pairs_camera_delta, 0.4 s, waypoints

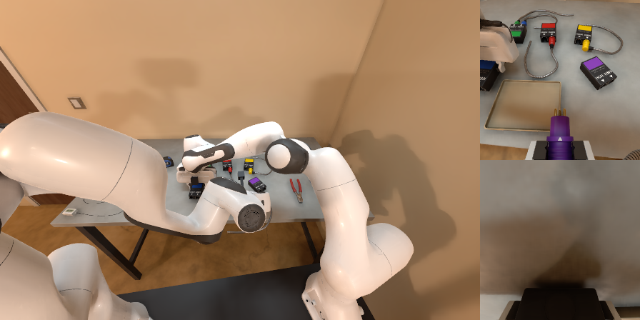R -229 146 885, -1 92 40, 100 1 -1, 60. L 5 153 667, -8 5 100, 99 -7 9, 21. Camera 1528, 0 -79 -61

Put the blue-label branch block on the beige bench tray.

R: position x=+56 y=-55 z=-49 rotation rx=-0.3 ry=+6.3 rz=+5.0 grip=-10 | L: position x=-51 y=-6 z=+6 rotation rx=-0.2 ry=+8.7 rz=+6.3 grip=-21
